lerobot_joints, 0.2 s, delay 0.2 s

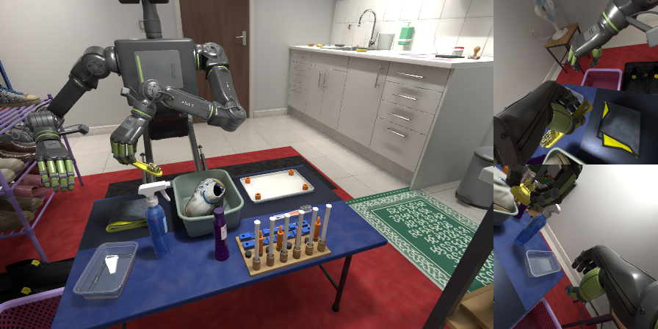R joints -13 48 8 125 47 -48 -10, 442 -314 239, 40 -3 -92, 82 47 34, 37, tips 15 21 124, 21 73 125, 4 73 125, -12 74 122, -27 75 109. L joints 54 4 -63 103 44 -82 34, 391 -145 279, -14 -10 -99, -66 75 2, 17, tips 17 -30 125, 20 -63 126, 3 -61 126, -12 -56 121, -27 -55 109. Torso joints 218. Base. Camera 1190 -15 631, -84 28 -47, 32 95 0
{"right_j1.pos": -13.2, "right_j2.pos": 47.6, "right_j3.pos": 8.2, "right_j4.pos": 125.0, "right_j5.pos": 46.8, "right_j6.pos": -47.9, "right_j7.pos": -10.1, "right_grip.pos": 38, "right_thumb_x.pos": 14.6, "right_thumb_y.pos": 21.2, "right_thumb_z.pos": 124.4, "right_index_x.pos": 21.0, "right_index_y.pos": 73.2, "right_index_z.pos": 125.3, "right_middle_x.pos": 4.0, "right_middle_y.pos": 72.6, "right_middle_z.pos": 124.9, "right_ring_x.pos": -12.5, "right_ring_y.pos": 73.6, "right_ring_z.pos": 121.8, "right_little_x.pos": -27.5, "right_little_y.pos": 74.9, "right_little_z.pos": 109.4, "left_j1.pos": 53.6, "left_j2.pos": 4.3, "left_j3.pos": -62.8, "left_j4.pos": 103.3, "left_j5.pos": 43.7, "left_j6.pos": -81.9, "left_j7.pos": 34.3, "left_grip.pos": 17, "left_thumb_x.pos": 17.2, "left_thumb_y.pos": -30.3, "left_thumb_z.pos": 124.6, "left_index_x.pos": 20.0, "left_index_y.pos": -63.2, "left_index_z.pos": 126.4, "left_middle_x.pos": 3.1, "left_middle_y.pos": -60.6, "left_middle_z.pos": 126.3, "left_ring_x.pos": -12.1, "left_ring_y.pos": -55.9, "left_ring_z.pos": 120.9, "left_little_x.pos": -27.2, "left_little_y.pos": -54.6, "left_little_z.pos": 109.2, "t1.pos": 218.4, "forward.pos": 0.0, "left.pos": 0.0, "turn_left.pos": 0.0}

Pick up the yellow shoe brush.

{"right_j1.pos": -26.7, "right_j2.pos": 55.9, "right_j3.pos": 12.3, "right_j4.pos": 128.6, "right_j5.pos": 62.5, "right_j6.pos": -27.5, "right_j7.pos": -31.9, "right_grip.pos": 38, "right_thumb_x.pos": 14.5, "right_thumb_y.pos": 21.7, "right_thumb_z.pos": 123.9, "right_index_x.pos": 21.0, "right_index_y.pos": 73.2, "right_index_z.pos": 125.2, "right_middle_x.pos": 4.1, "right_middle_y.pos": 72.7, "right_middle_z.pos": 124.9, "right_ring_x.pos": -12.4, "right_ring_y.pos": 73.7, "right_ring_z.pos": 121.7, "right_little_x.pos": -27.4, "right_little_y.pos": 74.9, "right_little_z.pos": 109.4, "left_j1.pos": 65.8, "left_j2.pos": 1.3, "left_j3.pos": -53.9, "left_j4.pos": 100.8, "left_j5.pos": 58.6, "left_j6.pos": -90.4, "left_j7.pos": 38.8, "left_grip.pos": 2, "left_thumb_x.pos": 19.3, "left_thumb_y.pos": -54.3, "left_thumb_z.pos": 116.5, "left_index_x.pos": 20.0, "left_index_y.pos": -47.2, "left_index_z.pos": 121.4, "left_middle_x.pos": 4.0, "left_middle_y.pos": -52.5, "left_middle_z.pos": 122.3, "left_ring_x.pos": -12.1, "left_ring_y.pos": -56.1, "left_ring_z.pos": 121.0, "left_little_x.pos": -27.2, "left_little_y.pos": -54.5, "left_little_z.pos": 109.2, "t1.pos": 217.9, "forward.pos": 0.2, "left.pos": 0.0, "turn_left.pos": 0.0}
